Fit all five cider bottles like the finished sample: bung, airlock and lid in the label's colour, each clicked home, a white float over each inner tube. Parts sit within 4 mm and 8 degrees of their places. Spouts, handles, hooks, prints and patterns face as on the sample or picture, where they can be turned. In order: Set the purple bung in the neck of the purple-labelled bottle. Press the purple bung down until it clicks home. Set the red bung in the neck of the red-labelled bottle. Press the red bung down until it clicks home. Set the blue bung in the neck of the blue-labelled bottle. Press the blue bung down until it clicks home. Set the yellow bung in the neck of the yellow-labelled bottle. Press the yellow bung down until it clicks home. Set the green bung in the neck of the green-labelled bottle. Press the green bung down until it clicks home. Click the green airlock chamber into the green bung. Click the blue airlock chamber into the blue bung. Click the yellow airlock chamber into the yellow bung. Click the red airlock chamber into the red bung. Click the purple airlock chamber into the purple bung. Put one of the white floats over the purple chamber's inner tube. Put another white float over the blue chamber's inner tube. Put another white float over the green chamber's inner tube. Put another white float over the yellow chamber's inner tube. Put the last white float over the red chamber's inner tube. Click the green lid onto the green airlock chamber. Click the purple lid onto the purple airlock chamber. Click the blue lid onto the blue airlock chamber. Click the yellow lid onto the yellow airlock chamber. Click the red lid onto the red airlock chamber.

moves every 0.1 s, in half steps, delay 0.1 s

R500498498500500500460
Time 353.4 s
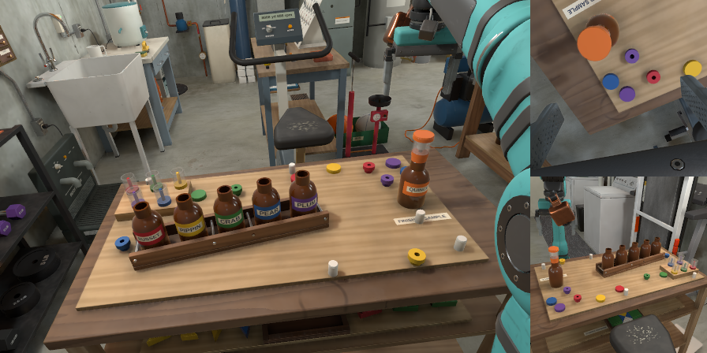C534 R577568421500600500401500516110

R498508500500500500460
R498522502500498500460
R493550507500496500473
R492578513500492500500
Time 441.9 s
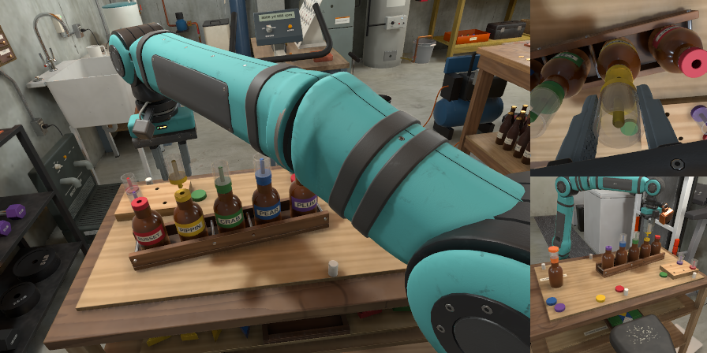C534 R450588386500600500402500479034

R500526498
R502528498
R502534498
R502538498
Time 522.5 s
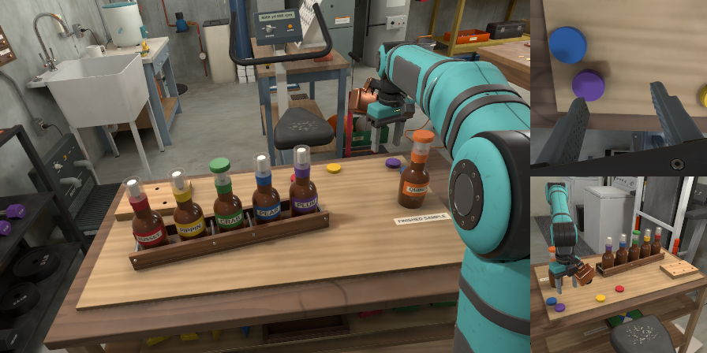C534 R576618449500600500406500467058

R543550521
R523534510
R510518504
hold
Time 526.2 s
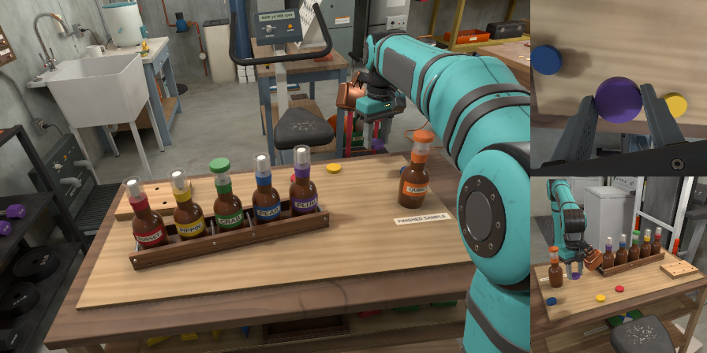C534 R562607437500600500407500462041

R403420426500492502500
R403420424500492502500
R401420423500492502500
R401420423500492500500
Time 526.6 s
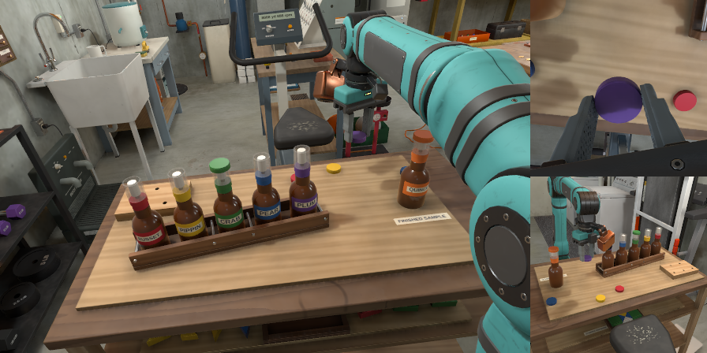C534 R547594426500600500409500458041

R401422423500492500500
R401424425500492502500
R401426423500494502500
R403432424500494502500
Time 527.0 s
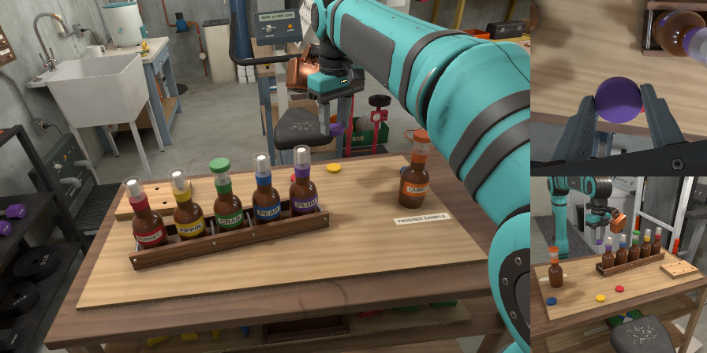C534 R531582414500600501411501454041

R410446429
R421462437498496500500
R441484454
R462502470
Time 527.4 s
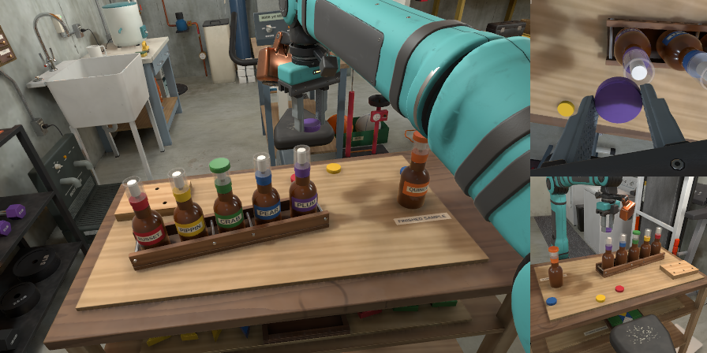C534 R517574403500600501412501452041

R481508483500498502500
hold
hold
hold
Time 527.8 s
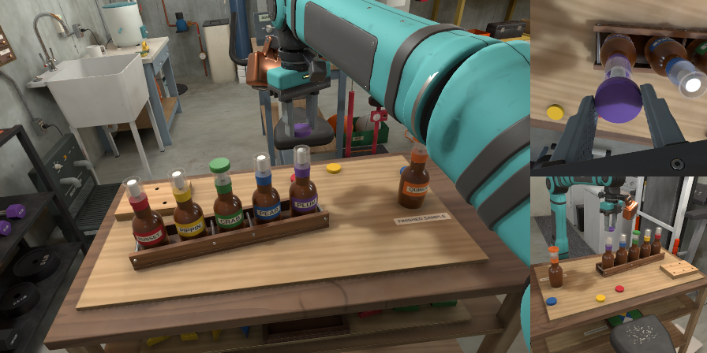C534 R513575400500600500413500451041

hold
hold
hold
R505498497
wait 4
R500508498
R500522498
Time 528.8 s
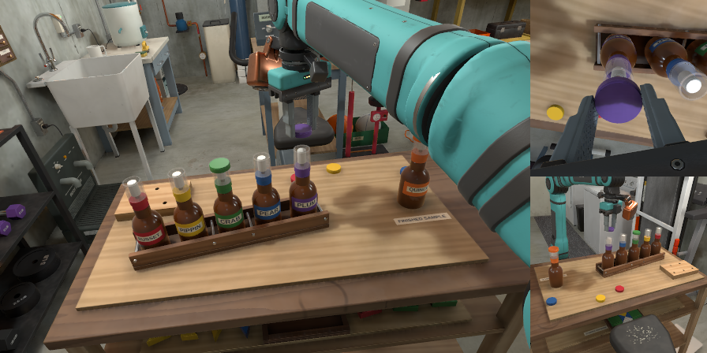C534 R513575400500600500413500451041

R500538498
R502548498500502500500
R502542498500508500500
R502530498500518500500
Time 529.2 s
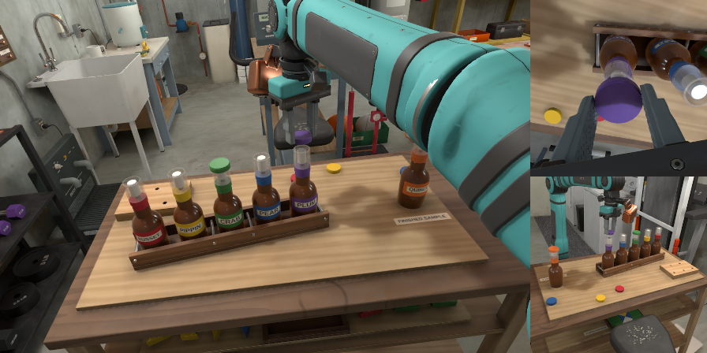C534 R513580400500600500413500451041

R502516498500530500500
R500508498500542500500
R500504498500548500500
R500502498502552500500
